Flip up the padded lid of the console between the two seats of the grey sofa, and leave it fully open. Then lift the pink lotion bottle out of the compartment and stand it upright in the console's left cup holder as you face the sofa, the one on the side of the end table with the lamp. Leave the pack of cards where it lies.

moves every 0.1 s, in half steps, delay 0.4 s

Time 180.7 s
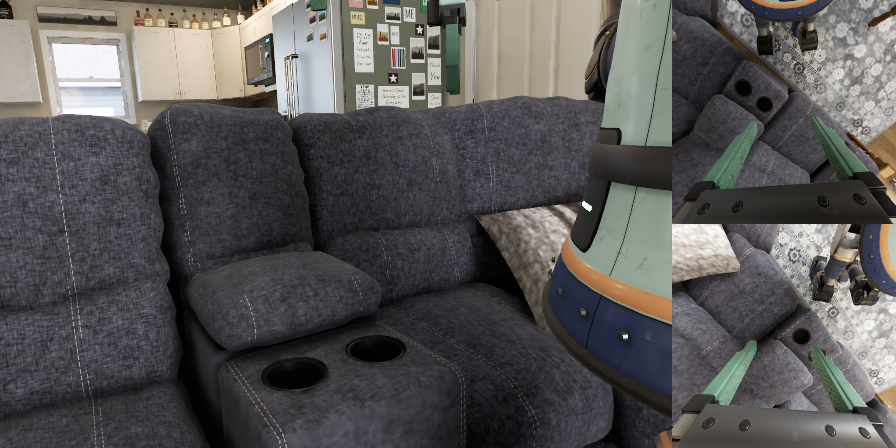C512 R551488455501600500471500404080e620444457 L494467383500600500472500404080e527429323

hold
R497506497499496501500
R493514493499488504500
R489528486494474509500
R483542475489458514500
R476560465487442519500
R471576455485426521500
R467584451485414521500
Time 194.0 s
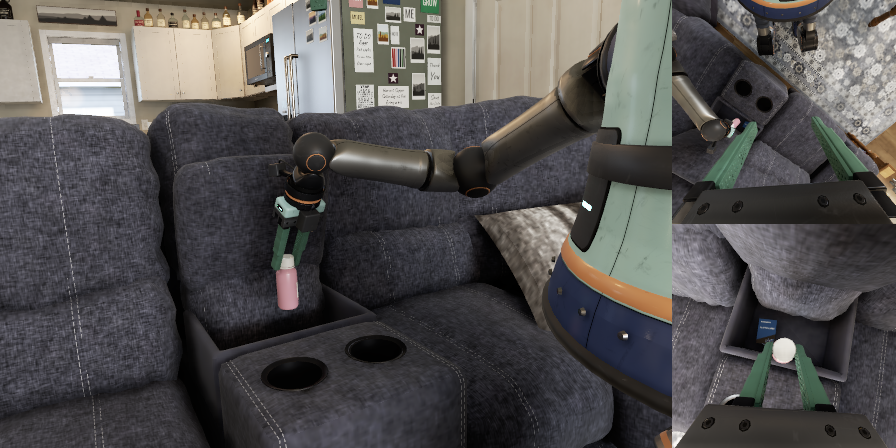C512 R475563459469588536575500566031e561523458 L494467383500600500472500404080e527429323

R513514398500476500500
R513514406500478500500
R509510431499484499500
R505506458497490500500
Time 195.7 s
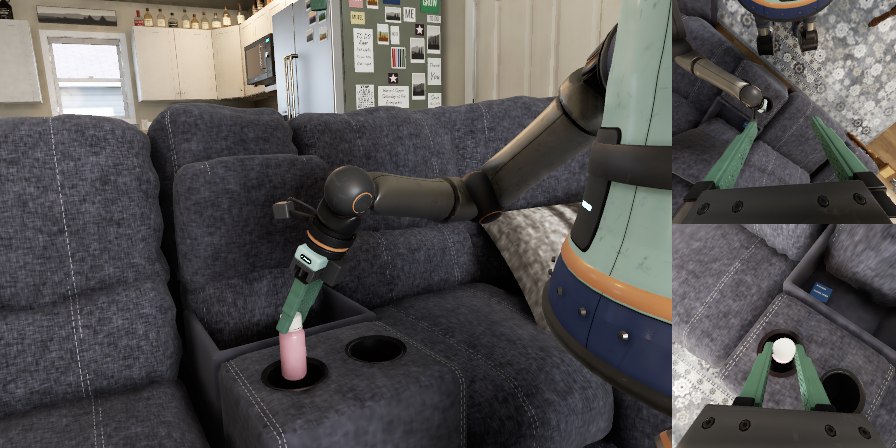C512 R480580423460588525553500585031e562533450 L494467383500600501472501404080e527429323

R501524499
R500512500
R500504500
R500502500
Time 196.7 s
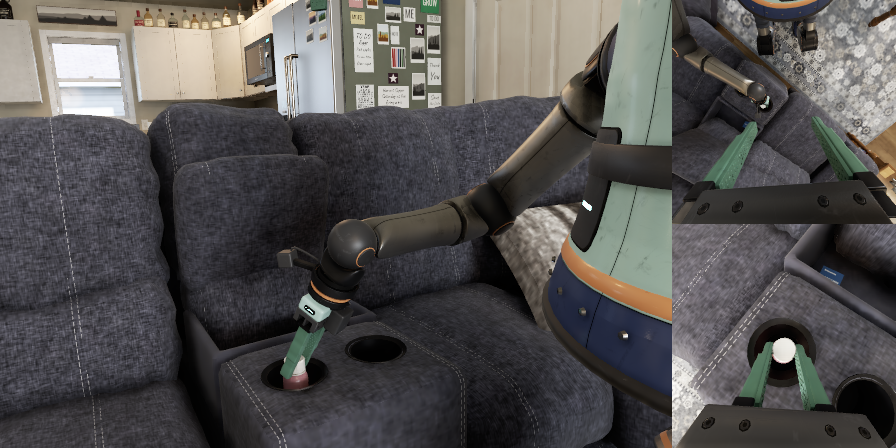C512 R480591423460588525553500585031e564537447 L494467382500600500472500404080e527429323

R501494501500500500536
R504482499
R507462496
R510442493
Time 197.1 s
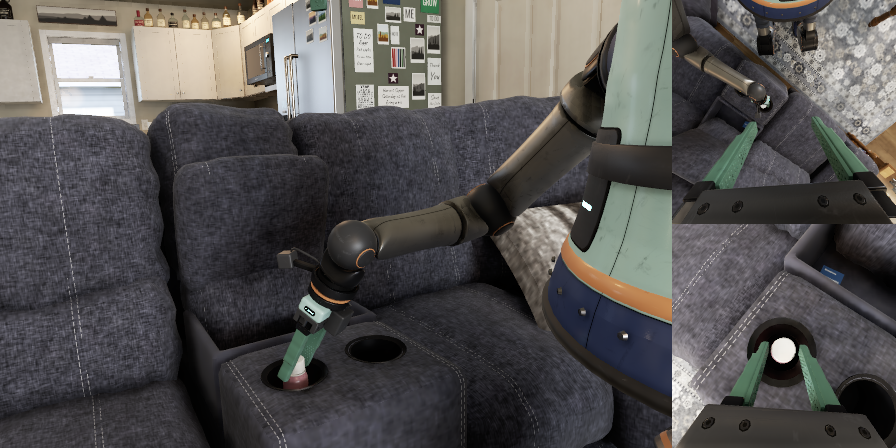C512 R480592423460588525553500585044e564537447 L494467382500600500472501404080e527429323

R510426493
R508414494
R508410497
R507412496
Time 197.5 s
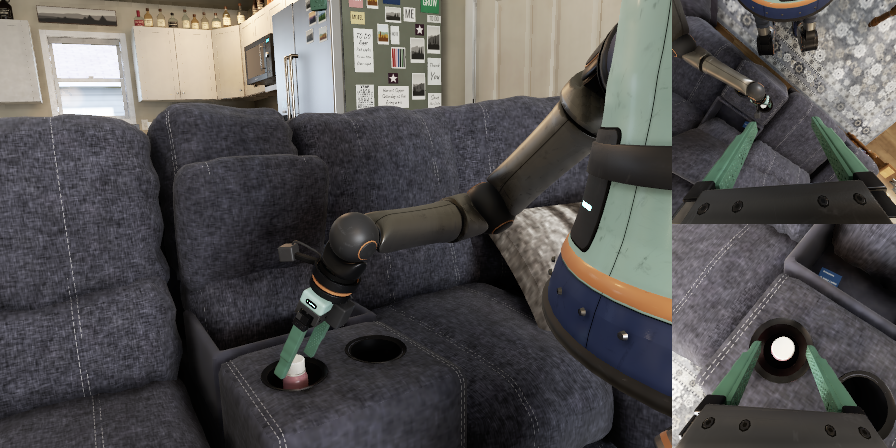C512 R482584422460588525553500585079e564535449 L494467382500600500472501404080e527429323

R506428497
R503450497e484490499
R501476499
R501492499
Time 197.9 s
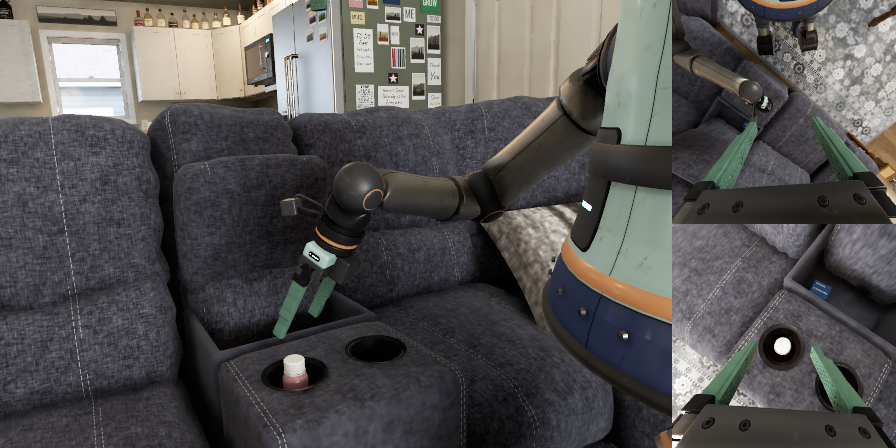C512 R483567421460588525552500585080e560530452 L494467382500600500472501404080e527429323

R500498500
hold
hold
hold
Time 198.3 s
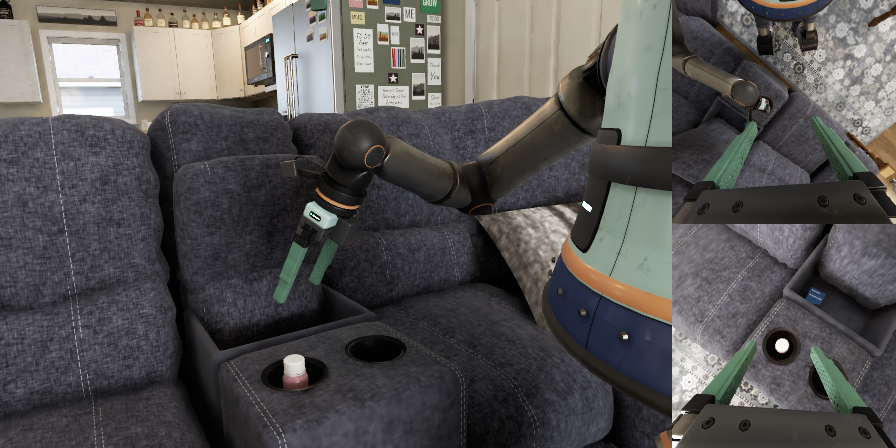C512 R484558420460588525552500585080e558528452 L494467382500600501472501404080e527429323

hold
hold
hold
hold
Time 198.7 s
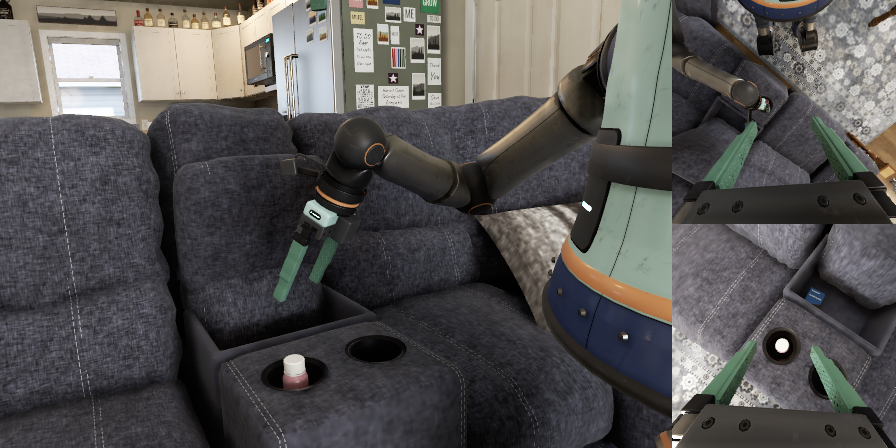C512 R484558420460588525552500585080e558528452 L494467382500600500472501404080e527429323

hold
hold
hold
hold
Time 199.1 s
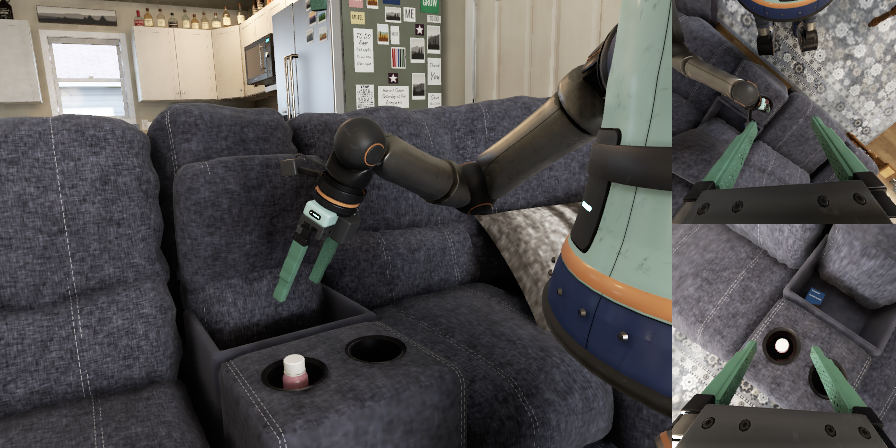C512 R484558420460588525552500585080e558528452 L494467382500600500472500404080e527429323

done
